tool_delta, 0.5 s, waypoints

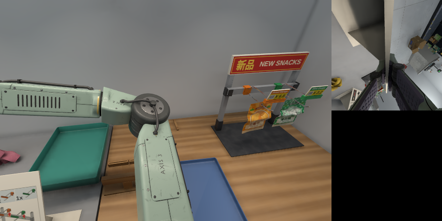R -523 307 147, -54 68 -49, 14 -50 -85, 3. Base. Head 9 33. Camera 1349, 0 55 84, 100 0 0

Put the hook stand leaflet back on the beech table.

R469517446500499499497 E501500
